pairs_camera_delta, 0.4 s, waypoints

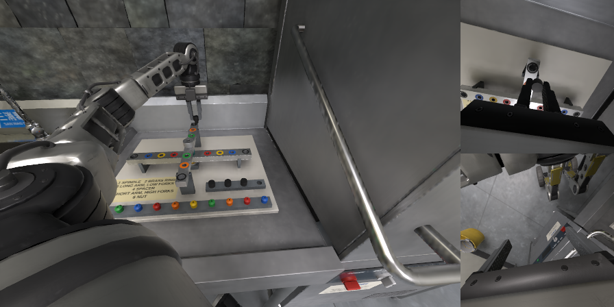R 324 179 -33, 0 79 62, -77 -40 51, 110. L -137 -148 611, 1 79 61, 100 -5 5, 21. Base. Head 40 38. Camera 418, 0 -79 -62

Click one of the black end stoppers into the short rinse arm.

R: position x=+0 y=+0 z=+0 | L: position x=-17 y=-3 z=+21 rotation rx=+0.4 ry=-0.1 rz=+0.2 grip=-21 | base forward=+0 left=+0 turn_left=+0.0 | head pan=-0.1 tilt=-0.1
